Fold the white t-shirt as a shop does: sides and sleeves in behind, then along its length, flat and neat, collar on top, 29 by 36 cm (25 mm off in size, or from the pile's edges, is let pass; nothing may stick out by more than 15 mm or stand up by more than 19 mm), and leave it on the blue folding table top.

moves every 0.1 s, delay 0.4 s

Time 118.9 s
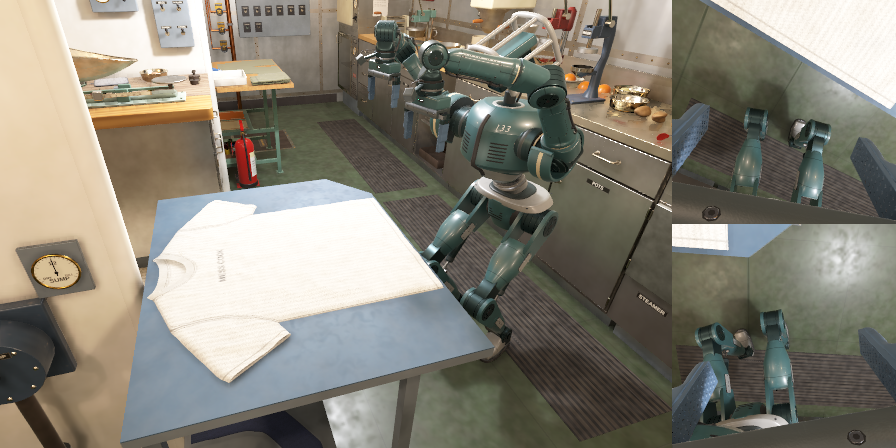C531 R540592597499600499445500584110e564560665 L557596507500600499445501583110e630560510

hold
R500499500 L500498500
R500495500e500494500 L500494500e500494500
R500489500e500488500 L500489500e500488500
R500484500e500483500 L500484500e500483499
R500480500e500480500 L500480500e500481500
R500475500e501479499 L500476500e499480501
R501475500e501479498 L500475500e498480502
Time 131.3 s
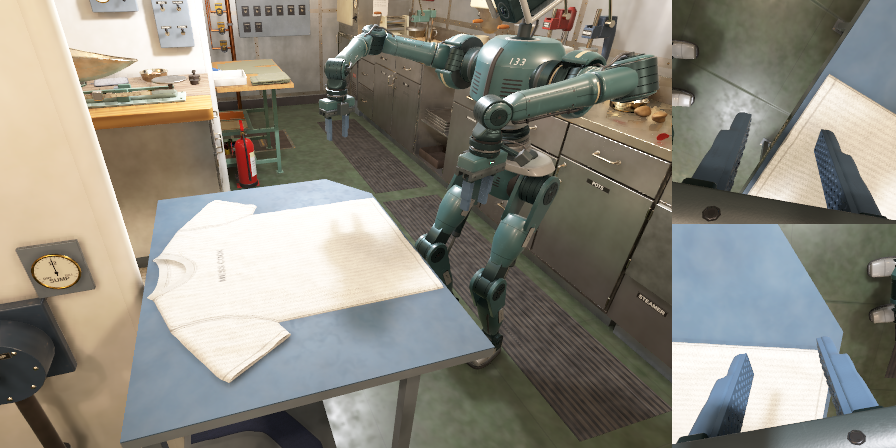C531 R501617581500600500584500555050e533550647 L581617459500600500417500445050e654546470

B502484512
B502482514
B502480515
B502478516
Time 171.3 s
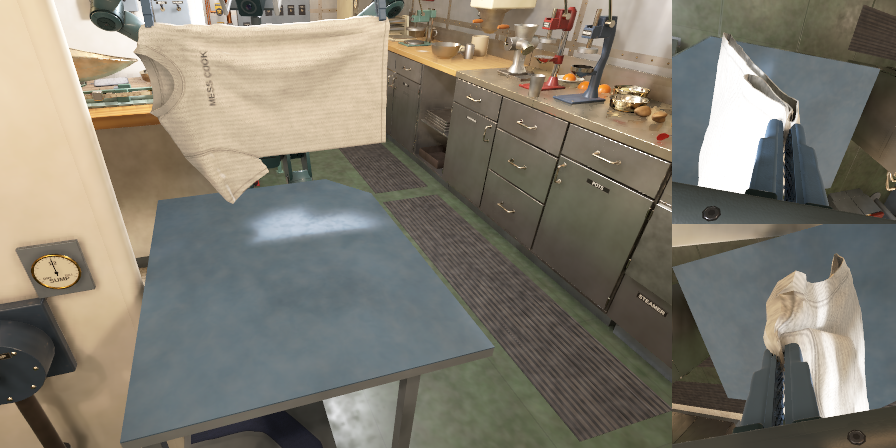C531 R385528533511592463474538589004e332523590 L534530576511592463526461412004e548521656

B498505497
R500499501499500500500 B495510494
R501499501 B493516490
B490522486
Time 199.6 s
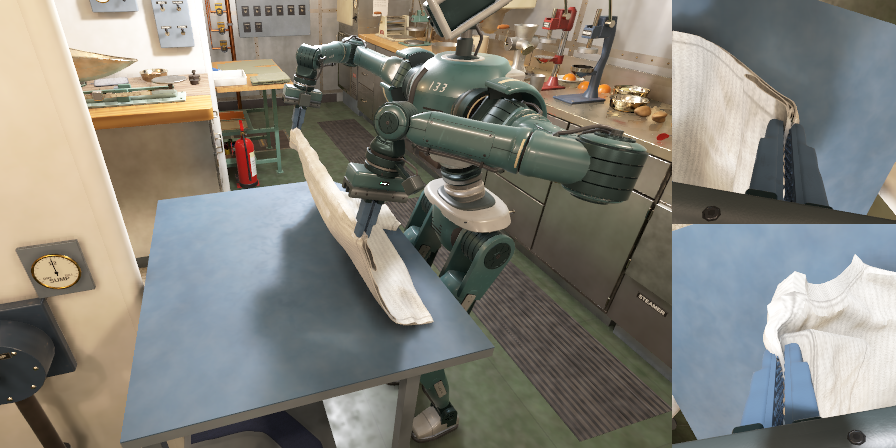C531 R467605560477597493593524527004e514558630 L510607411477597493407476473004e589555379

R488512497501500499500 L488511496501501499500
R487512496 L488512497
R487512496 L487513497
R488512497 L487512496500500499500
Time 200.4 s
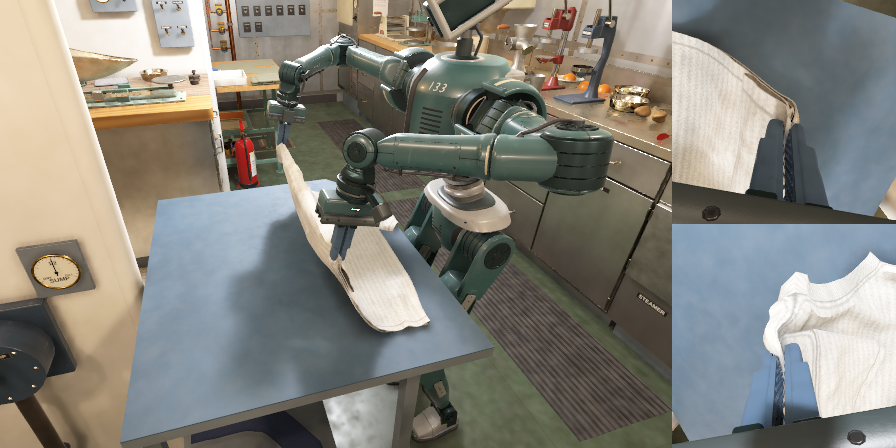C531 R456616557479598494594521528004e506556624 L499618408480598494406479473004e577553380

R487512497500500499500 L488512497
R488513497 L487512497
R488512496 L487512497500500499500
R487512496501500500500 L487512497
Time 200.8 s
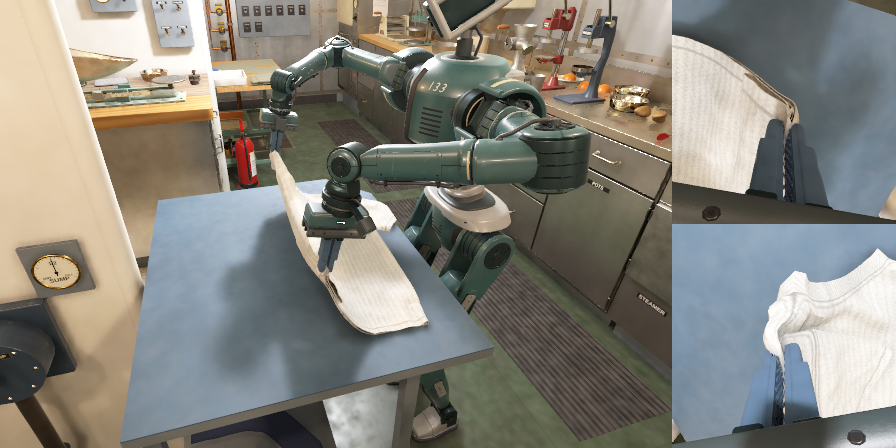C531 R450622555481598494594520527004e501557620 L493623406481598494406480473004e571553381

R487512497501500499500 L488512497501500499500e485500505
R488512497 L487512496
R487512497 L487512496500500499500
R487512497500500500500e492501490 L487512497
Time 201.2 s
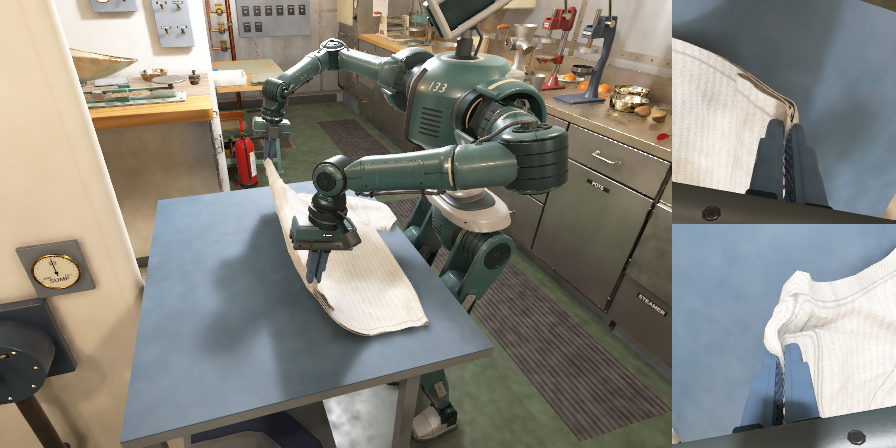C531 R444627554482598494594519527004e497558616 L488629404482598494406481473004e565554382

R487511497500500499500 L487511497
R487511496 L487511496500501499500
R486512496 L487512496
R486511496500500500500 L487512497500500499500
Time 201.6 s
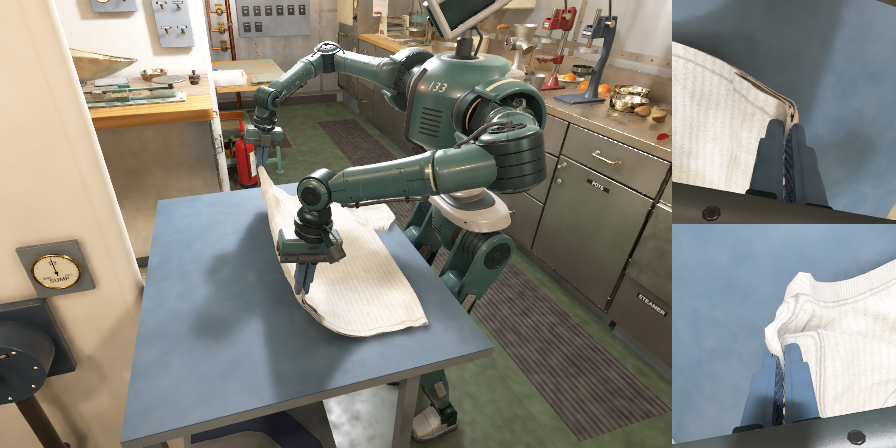C531 R439633552483598495595518527004e493560611 L482634403483598495405482473004e558555384

R487511496 L487511496
R487511496500500499500 L486511496
R486511497 L486511497501500499500
R486512497 L487511496
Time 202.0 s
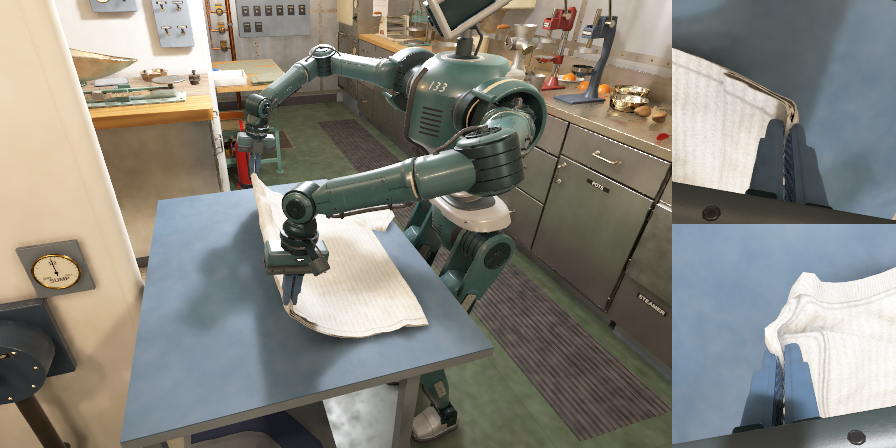C531 R433638550484599495595517527004e489562605 L476640401484599495405483473004e552558387

R487512496501500500500 L487512496
R487511496 L487512496
R487511497500500499500 L487512497500500499500
R487512497 L487512497
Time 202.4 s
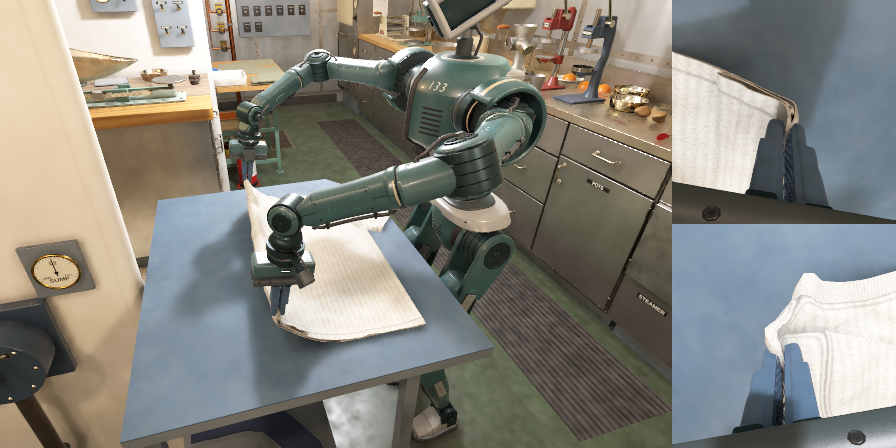C531 R427643549485599495595516527004e486565600 L470645399485599496405485473004e546561390

R487512496 L487512497
R487512496 L488512496500500499500
R488512497500500500500 L488512496
R488513497501500499500 L488513497
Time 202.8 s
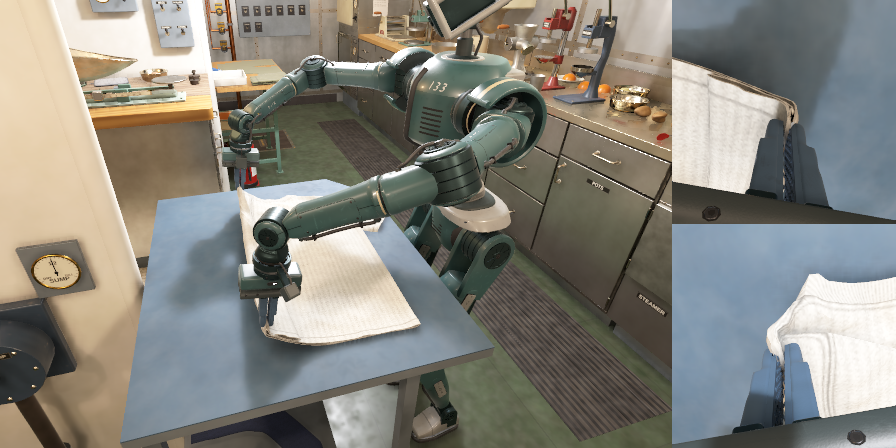C531 R421648547487599496595514527004e483569593 L464650398486599496405486473004e540566394

R488513497 L489513497500500500500
R488513496 L489513496501500499500
R489513497500500500500 L489513496
R490513498 L490513497
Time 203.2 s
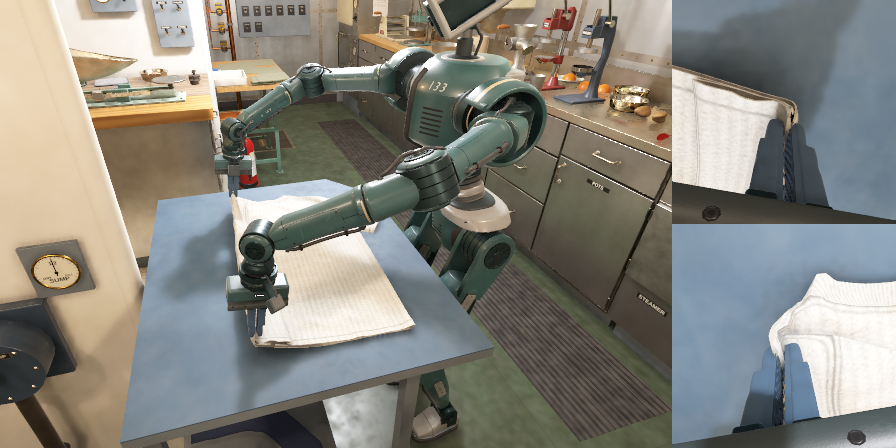C531 R415654545487599496595513527004e481574585 L458655396487599496405487473004e534572399

R491511498 L492511498
R494508499 L494509499
R496506499 L496506499
R498503499500500500500 L498503499
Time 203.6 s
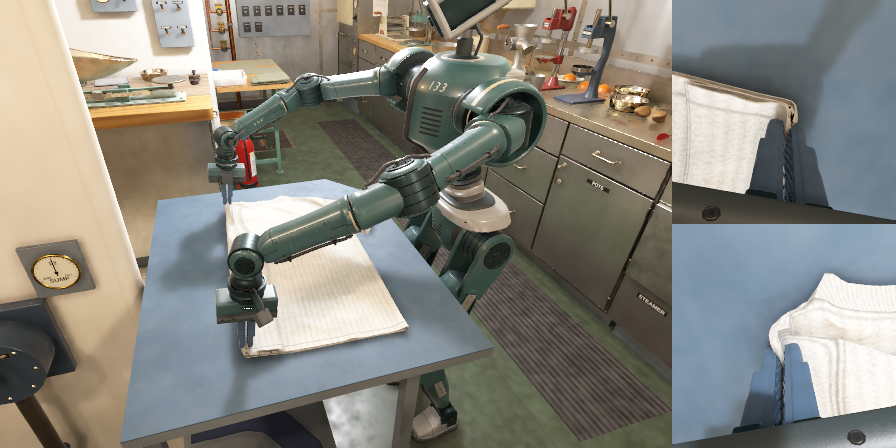C531 R410660544488599497595512527004e480580576 L453661394488599497405488473004e528579407

L500501500500500499500
hold
hold
hold
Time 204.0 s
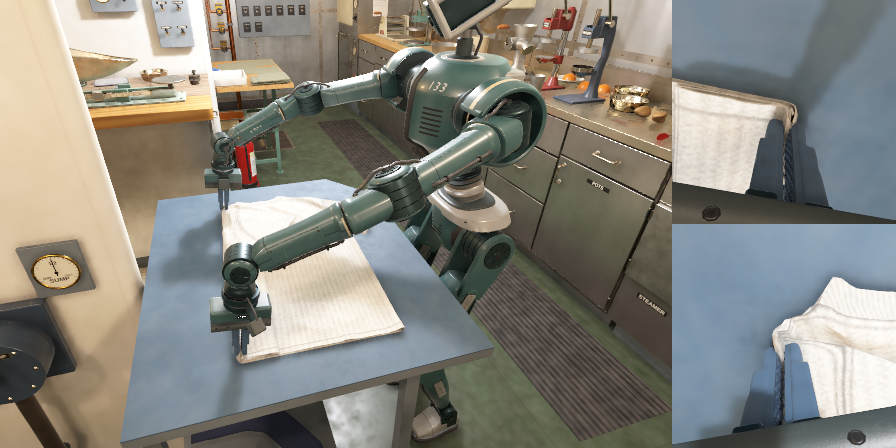C531 R408663543488599497595512527004e480583571 L451664394488599497405487473004e526582411

hold
R498500500500500500520 L499500499500500501520
R496499500500500501500 L497499499
R496498499500500502500 L497499499499500501500
R496498499 L497499499499500502500
R496498500499500502500 L497498498
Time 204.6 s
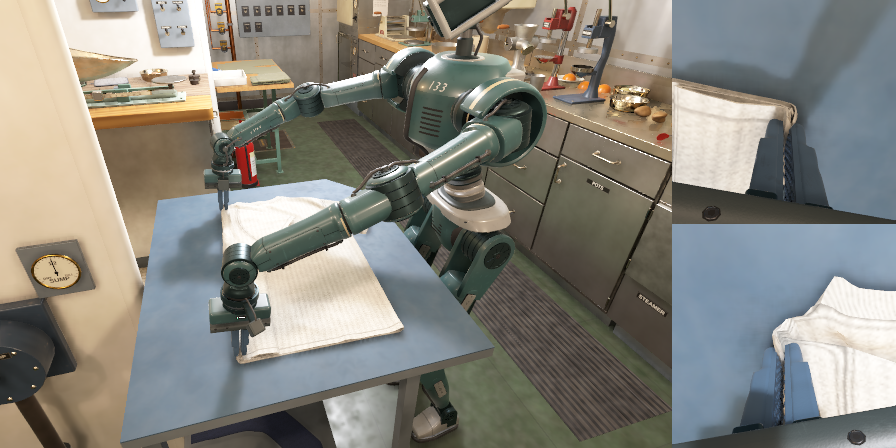C531 R408663543488599497595512528004e480583571 L451664394488599497405488472004e526582411

R497498499 L497498499500500502500
hold
R499500499500500501500 L498500499
R494499498499500503500 L494500498499500503500
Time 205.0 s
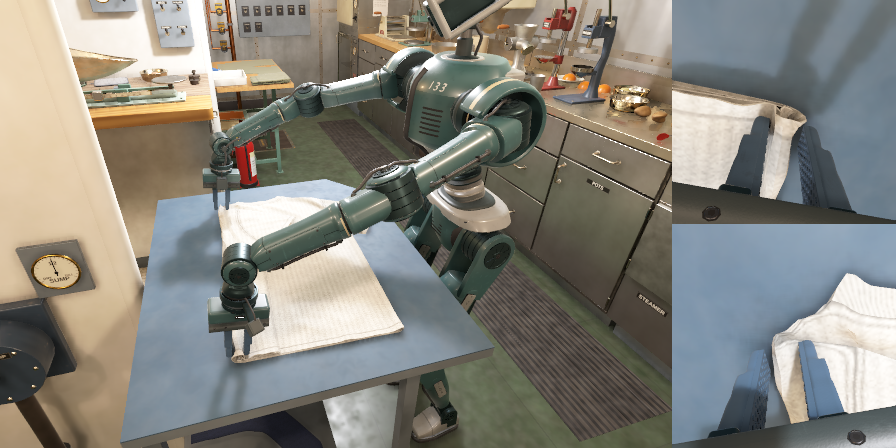C531 R406662543486599496595514528024e480583570 L450664393486599496405485473024e526582411

R488498498499500506500 L489499498498500506500
R489499497499500506500 L489498496498500506500
R491499497498500505500 L491498497499500505500
R494499498499500503500 L494498499499500503500
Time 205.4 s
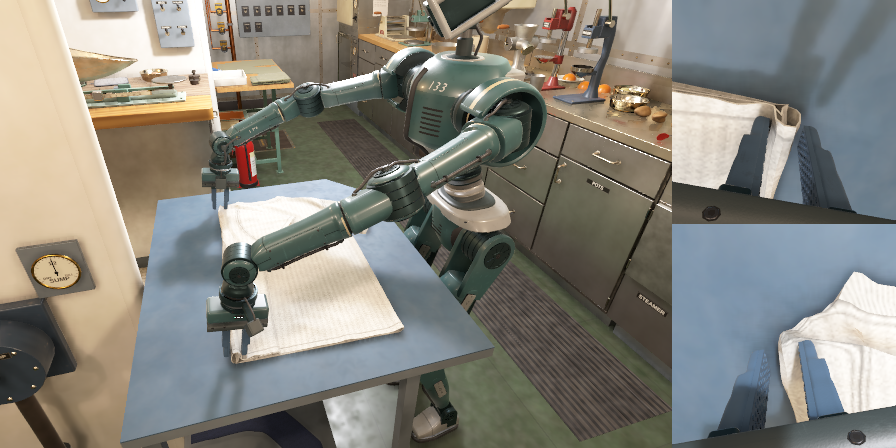C531 R405662542484599495595517527024e480583571 L448664393484599496405483473024e526582411

R496498499500500502500 L496497499499500502500
R497496499 L496496499
R496494500499500501500 L497495499500500501500
R497493499499500501500 L497494500500500501500
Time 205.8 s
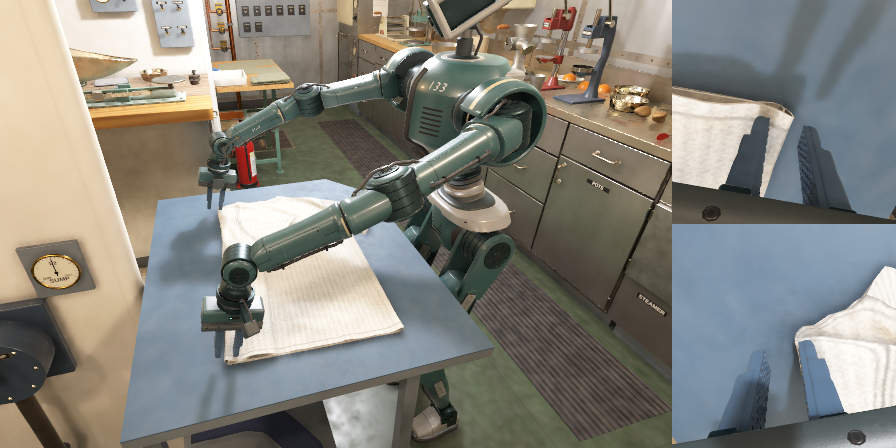C531 R400661541476597493593525527024e480583570 L444663392476597493407475473024e526582411

R498493500500500502500 L498493499499500501500
R498492500 L498492499499500501500
R498491499 L498490499500500501500
R499490499499500501500 L498489500500500501500
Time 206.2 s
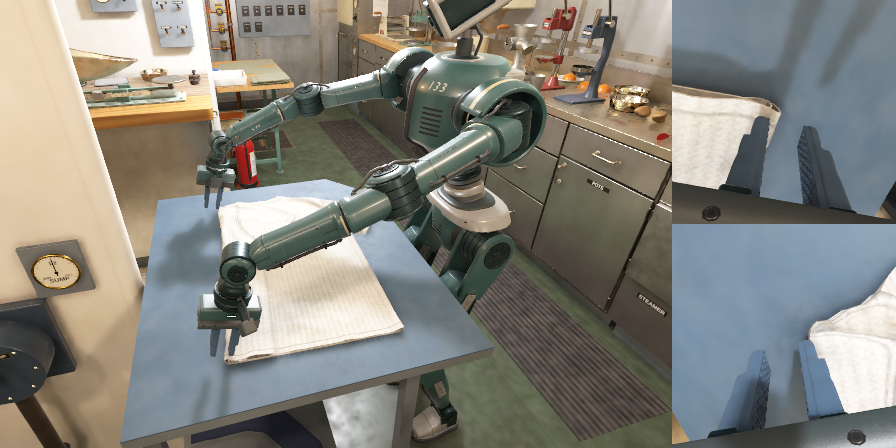C531 R399659541474596492593527527024e480582570 L442661391474596493407473473024e525581411

R499490500 L499490500500500501500
R499494501 L500494500500500501500
hold
hold
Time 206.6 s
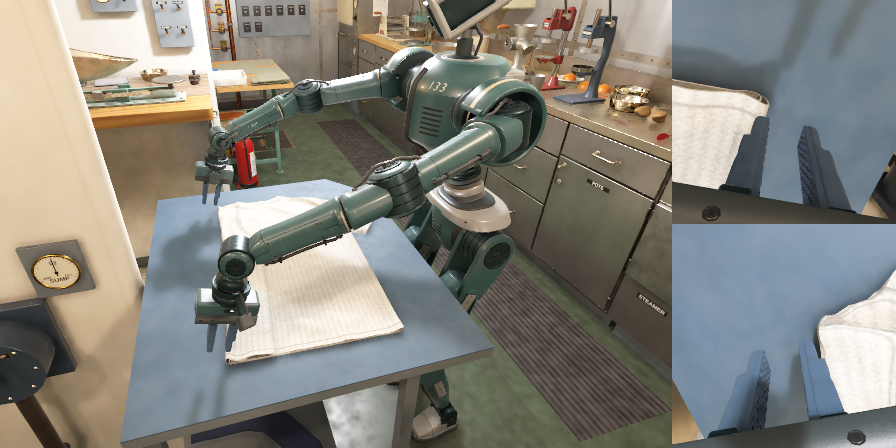C531 R398655540473596492592528527024e479580573 L442657391473596492408471474024e526578409

hold
B499500500
B490500500
B475500500
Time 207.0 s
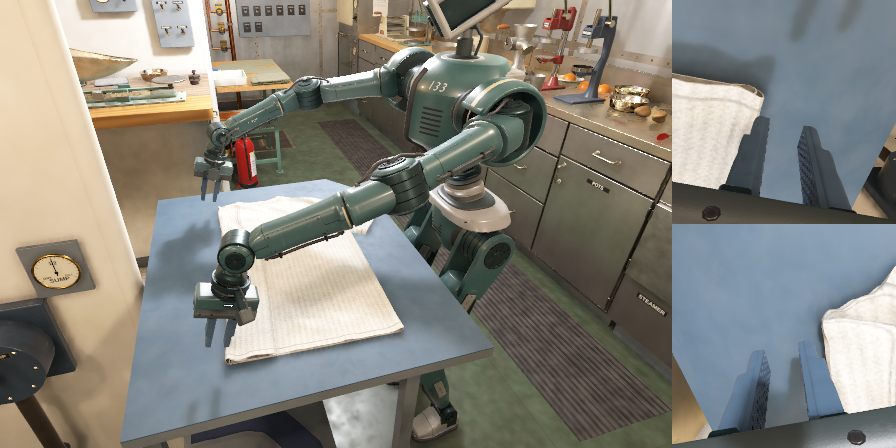C531 R398653540472596492592529527024e479579573 L441655391472596492408470474024e527577408

B464500501
B461500501
B470500501
B487500500
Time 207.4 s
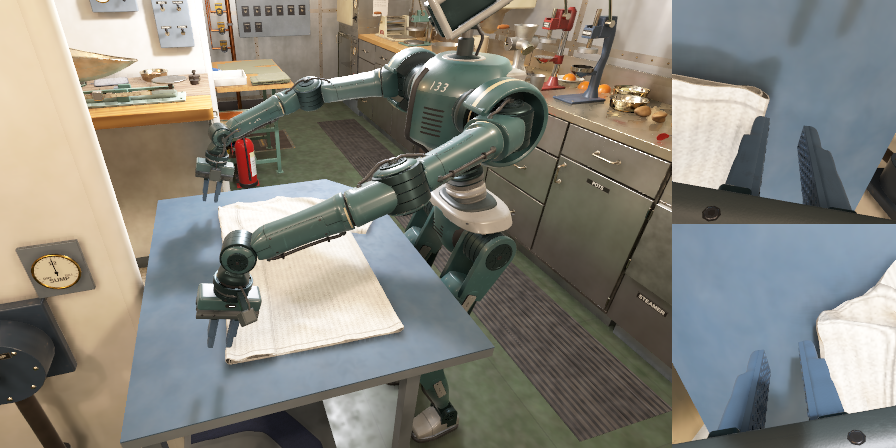C531 R402654542472596492592529527024e484579575 L446656392472596492408471474024e532577409

hold
hold
R500500500
hold
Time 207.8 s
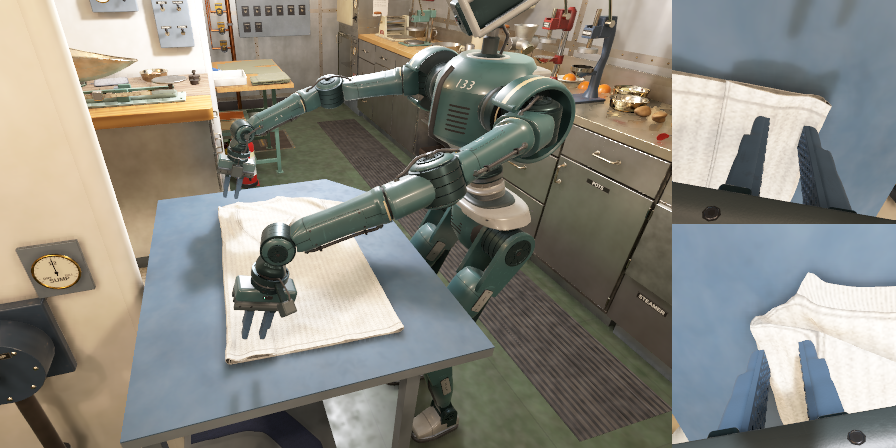C531 R415653545472595492592530527024e496579578 L459654396471595491408470473024e544577413

hold
hold
hold
hold
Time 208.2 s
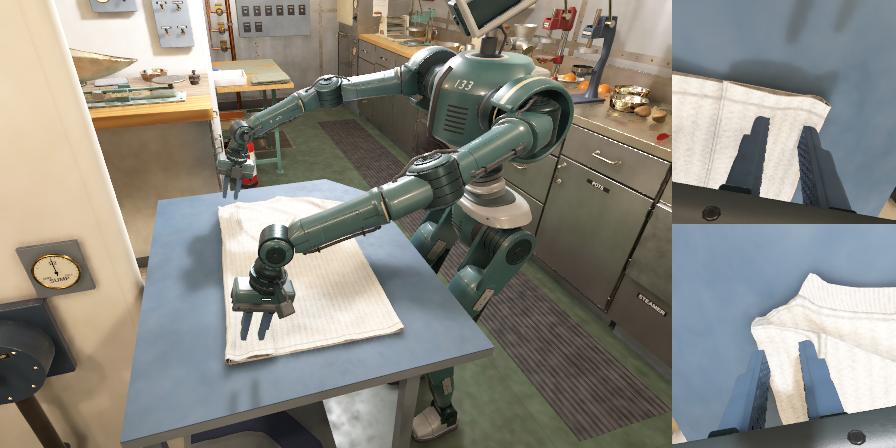C531 R414653545472596492592529527024e495579578 L458655395472596492408470473024e543577412

R505496500500500499512 L503496501500500499512
R510491500 L508491502
R517483501501500498500 L513485503501500498500
R523479501501500496500 L517481505501500496500
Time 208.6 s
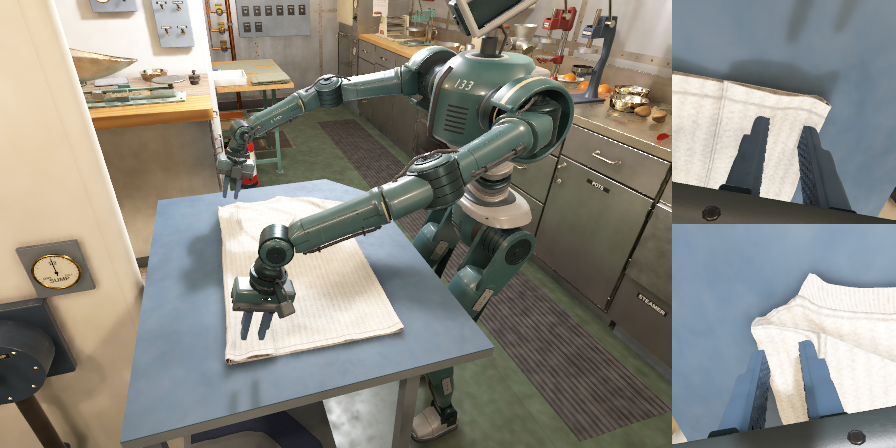C531 R414653545472596492592529527024e495579578 L458655395472596492408470473024e543577412

R527476502501500495500 L521479506501500495500
R531475502501500495500 L524478506502500495500
R533477501502500495500 L525481507502500495500
R535482501502500494500 L525484507501500495500
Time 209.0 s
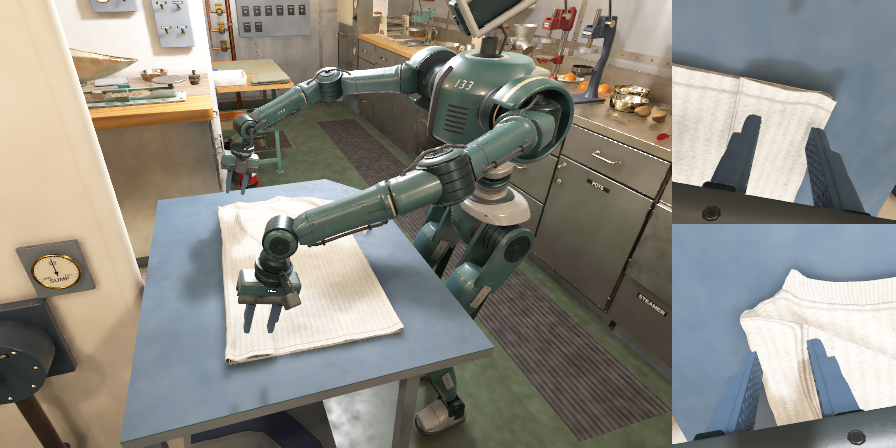C531 R421647545475597493593526527036e496572587 L463649397475597492407474473036e548571407

R535490501501500495500 L524490507501500495500
R535495501501500496500 L524495507502500496500
R535498501501500496500 L525499507501500497500
R535500501 L525500506501500497500
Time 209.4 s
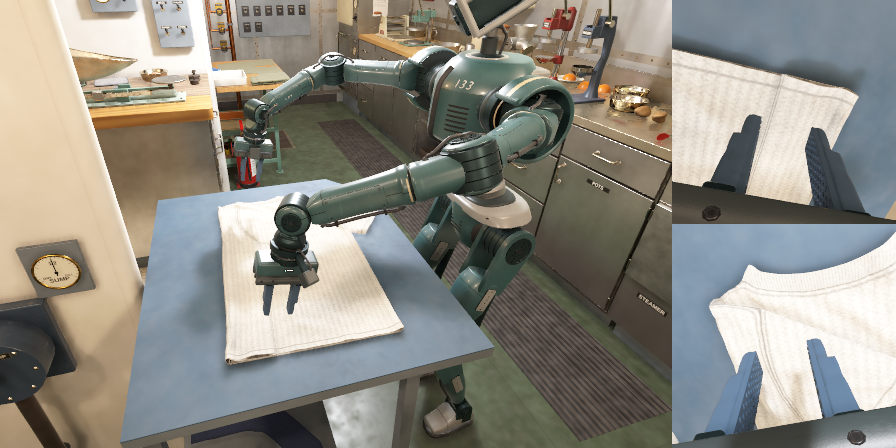C531 R436637546482598495594518528036e499564597 L474641400482598495406481473036e555563400

R536500501500500497500e508493514 L525501506
R536501501501500497500 L524501507500500498500e514493492
R536501501501500498500 L524501507500500498500
R537501501500500498500 L524501507501500498500
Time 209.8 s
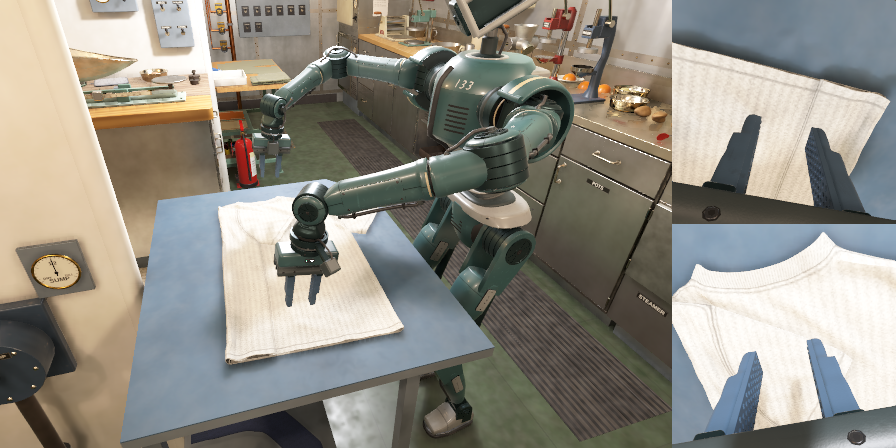C531 R451636547487599496595514528036e503561606 L485640403487599496405487472036e563560395

R537501501500500497500 L525501507501500497500
R538502501501500497500 L525502506
R538504501501500498500 L525503506501500498500
R539504501501500498500 L525503507501500498500
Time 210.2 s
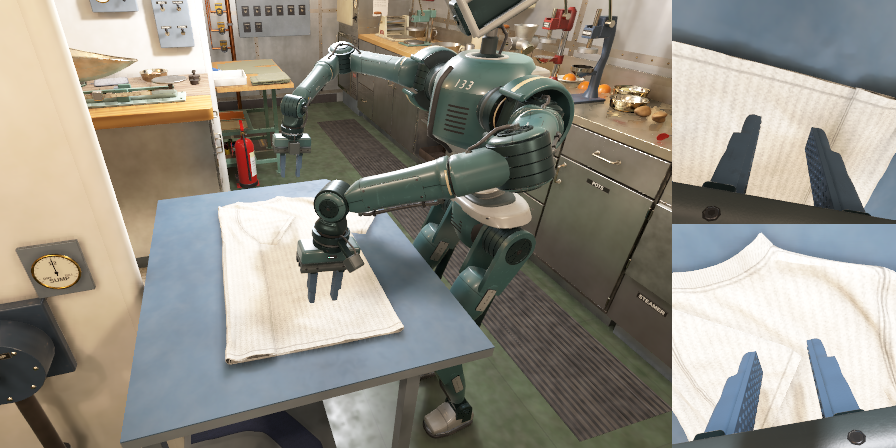C531 R468636547490599497595511528036e507559612 L496640407490599497405490472036e570558391

R539504501501500497500 L525503507500500498500
R539505501 L526504507500500497500
R540507500500500498500e504502504 L526505507
R541507500500500497500e503500504 L526506507501500498500
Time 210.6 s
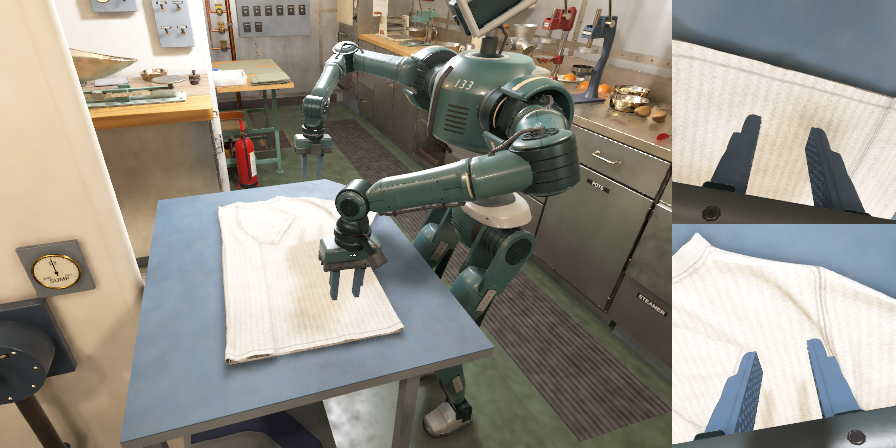C531 R485637548493600498596507528036e510560617 L507641410493600498404493472036e577558388

R541508501 L526506506501500498500e517507495
R541509501501500498500 L525507506501500498500e518508495
R537509501501500498500 L523507506501500498500
R532509500501500498500 L520507505500500498500
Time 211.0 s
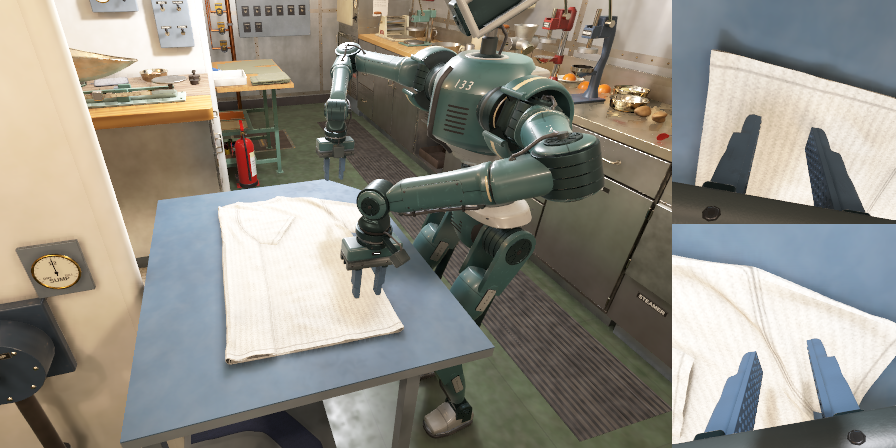C531 R503640549496600499596504528036e512561620 L519643413496600499404496472036e585559385

R524507500500500498500 L515506504
R517505500 L510504503500500499500
R509503501 L505502502
L502501501
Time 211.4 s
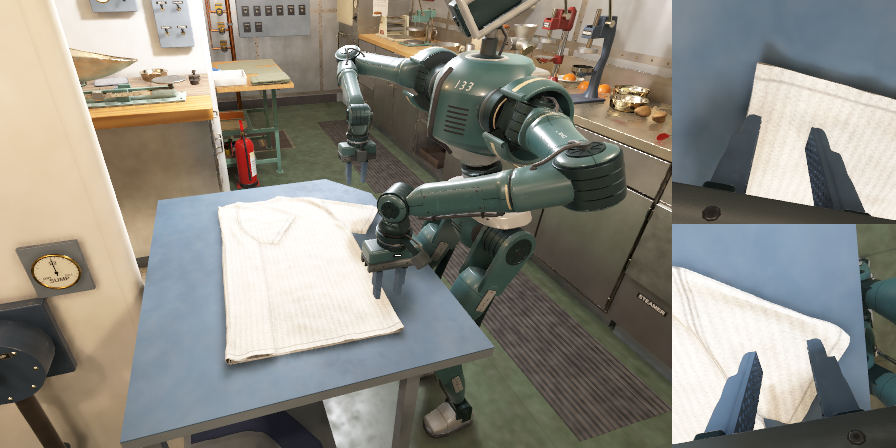C531 R519644549499600500596501528036e512564619 L529646416499600500404499472036e592562384

R500500500
hold
hold
hold
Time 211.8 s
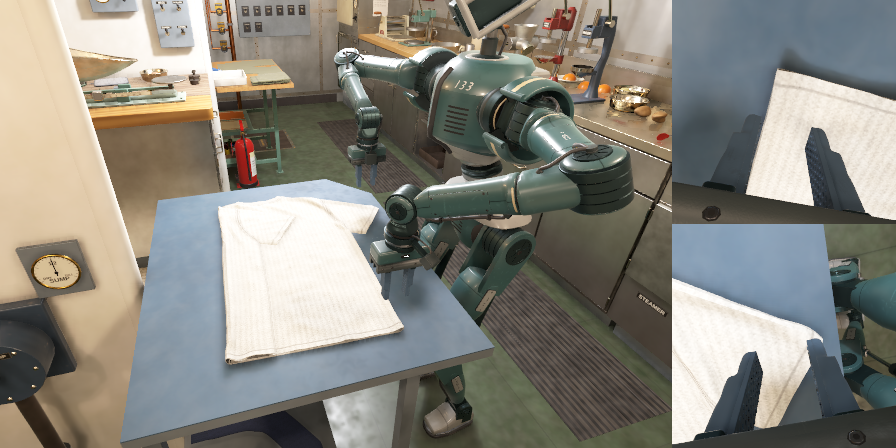C531 R524646549500600500596500528036e512566619 L532647417500600500404500472036e593563383

R500502499 L499502499
R501506498 L499506499
R503509497 L499510499
R503512496 L498512498
R504515495 L498514498
R505516494e491507487 L498516497
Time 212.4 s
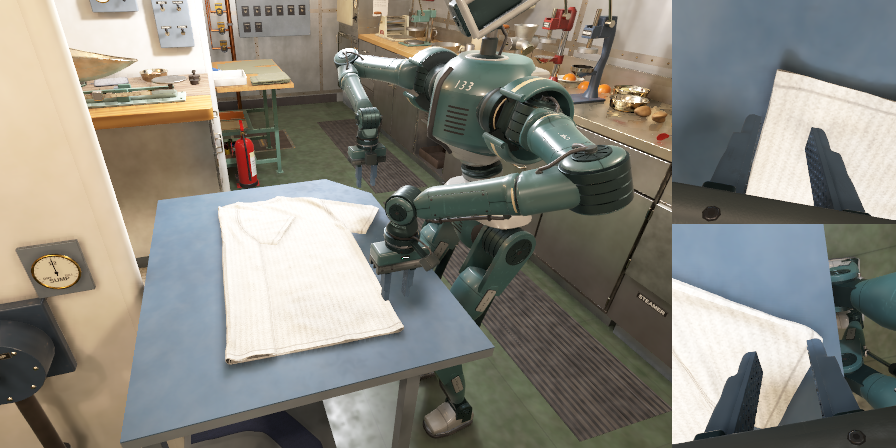C531 R524647549500600500596500528036e511566618 L532648417500600500404500472036e593563383

R505516494 L497517497e495509500
R504517494 L497517497501501500500
R504515494500500499500 L498515498
R504512495 L498511499500500500500
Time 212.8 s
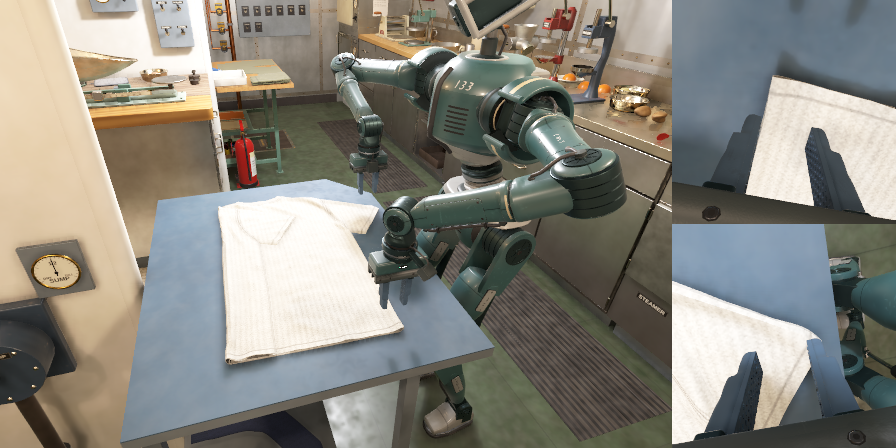C531 R526653547500600500596500528036e508570614 L531655416500600500404500472036e590564384

R503510497 L499510499
R502507498 L499507499
hold
hold
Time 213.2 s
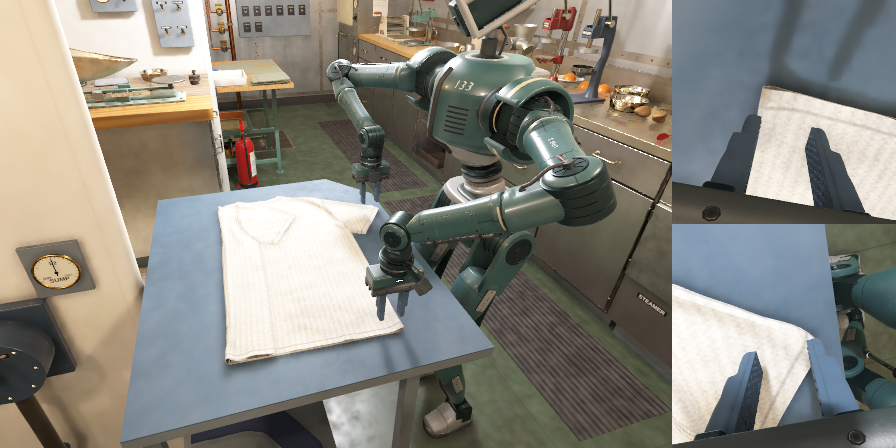C531 R528660544501600500596499528036e505575609 L530661415500600500404500473036e588568384

hold
R500500500 L500501500
R500501500 L500502500
R500502500 L500502500
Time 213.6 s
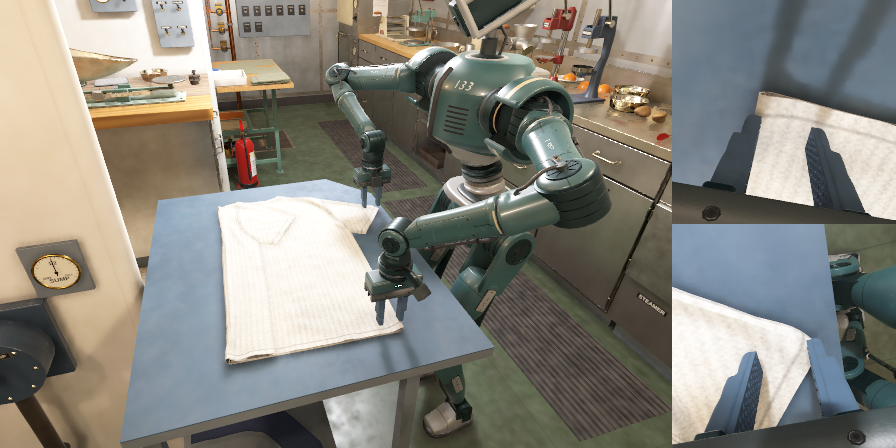C531 R528662544501600500596500528036e505576608 L530663415500600500404500473036e587569384

R500503500 L499502499
L499503499
R500502500 L500503500
R500502500 L500502501
R500502500 L500502500
